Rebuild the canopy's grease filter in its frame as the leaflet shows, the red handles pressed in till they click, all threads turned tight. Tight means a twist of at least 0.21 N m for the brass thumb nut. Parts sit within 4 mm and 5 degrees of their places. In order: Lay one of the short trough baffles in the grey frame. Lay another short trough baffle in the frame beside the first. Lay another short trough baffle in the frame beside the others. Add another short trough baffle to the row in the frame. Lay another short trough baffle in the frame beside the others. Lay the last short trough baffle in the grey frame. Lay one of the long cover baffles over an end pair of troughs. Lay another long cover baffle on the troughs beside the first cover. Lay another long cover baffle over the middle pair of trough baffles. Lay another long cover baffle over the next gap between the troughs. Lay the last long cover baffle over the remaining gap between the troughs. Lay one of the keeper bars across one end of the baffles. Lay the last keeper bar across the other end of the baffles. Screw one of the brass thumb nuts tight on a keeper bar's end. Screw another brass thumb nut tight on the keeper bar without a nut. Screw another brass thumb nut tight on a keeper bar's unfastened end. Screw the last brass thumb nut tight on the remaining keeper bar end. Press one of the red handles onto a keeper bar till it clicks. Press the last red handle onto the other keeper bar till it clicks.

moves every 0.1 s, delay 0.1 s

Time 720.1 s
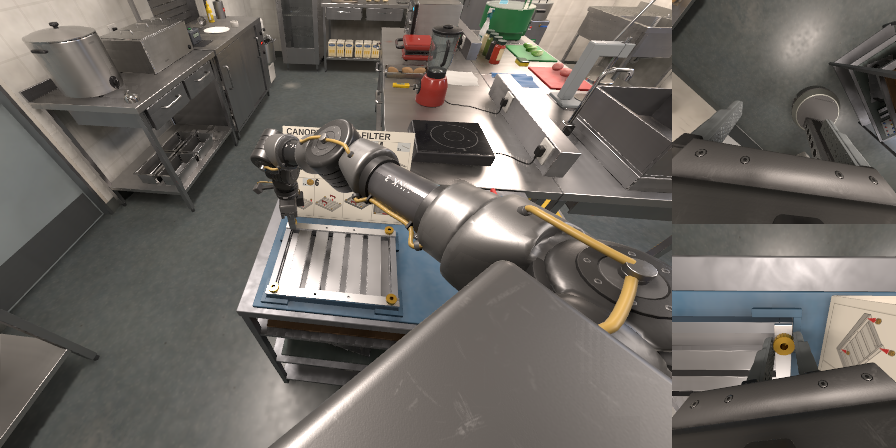C549 R464664399500600500498500600027e502570355 L349598241500600500582500557110e362508184 E465548

R500499499500559500500
R500499499500558500500e496503497
R500499499500559500500e502498502
R500499499500559500500e502498502
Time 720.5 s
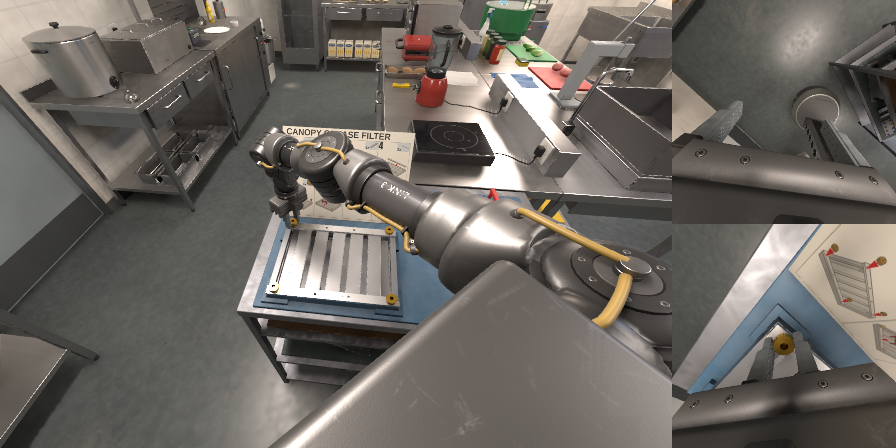C548 R464664399500600500573500568027e499574352 L349598241500600500582500557110e362508184 E465548

R500499499500558500500e499501499
R500499499500559500500e501500500
R500500499500559500500e501500500
R500500499500558500500e500500500
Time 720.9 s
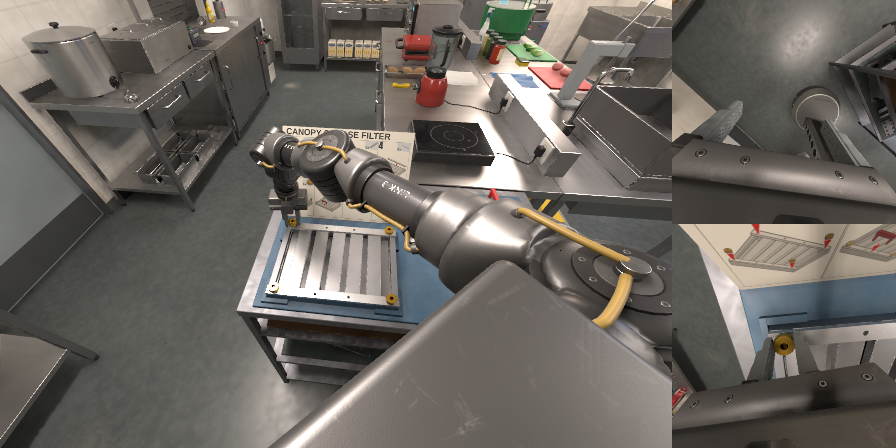C548 R464664399500600500600500492027e499574352 L349598241500600500582500557110e362508184 E465548

R500500499500558500500e499501499
R500500499500559500500e500501500
R500500499500559500500e499501500
R500500499500559500500e500500500
